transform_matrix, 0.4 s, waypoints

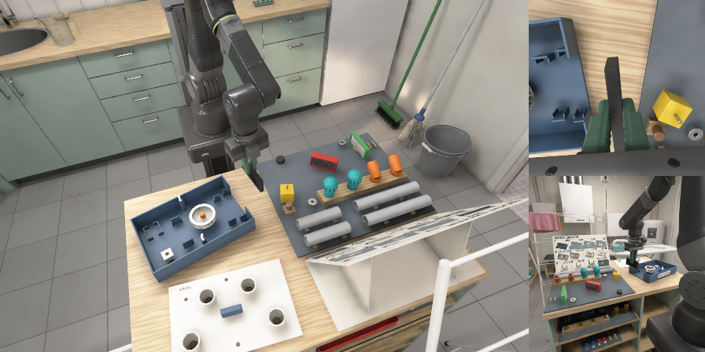R 472 31 139, 0 1 -100, -18 98 1, 11. Base. Camera 1084 -108 800, -64 19 -74, 33 94 -5
matrix: -0.983 -0.183 0.001 0.472 -0.183 0.983 0.006 0.031 -0.002 0.005 -1.000 0.139; gripper: 0.011
base: 0.000 0.000 0.000

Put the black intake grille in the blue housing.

matrix: -0.975 -0.220 -0.002 0.483 -0.220 0.975 0.005 -0.036 0.001 0.005 -1.000 0.123; gripper: 0.000
